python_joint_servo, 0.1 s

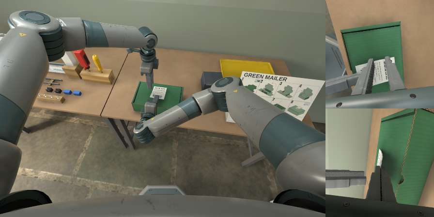R joints 64 2 -118 99 -2 -108 32, 614 31 111, 93 -15 -34, -33 6 -94, 0. L joints 89 15 -111 75 95 -69 -40, 684 65 141, -1 1 -100, 99 -16 -1, 27. Torso joints 806. Base. Head 0 56. Camera 129 -1 738, 55 0 -83, 0 -100 0
right.servo_j([1.119, 0.037, -2.066, 1.734, -0.039, -1.888, 0.553])
right.gripper.move(0.000)
left.servo_j([1.552, 0.256, -1.942, 1.304, 1.657, -1.211, -0.700])
left.gripper.move(0.027)
torso.move(0.806)
base.move(0.000, 0.000, 0.000)
head.move(-0.001, 0.978)

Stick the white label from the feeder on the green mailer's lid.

right.servo_j([1.111, 0.034, -2.074, 1.724, -0.042, -1.881, 0.562])
left.servo_j([1.515, 0.187, -1.950, 1.248, 1.641, -1.187, -0.676])
head.move(-0.001, 0.977)
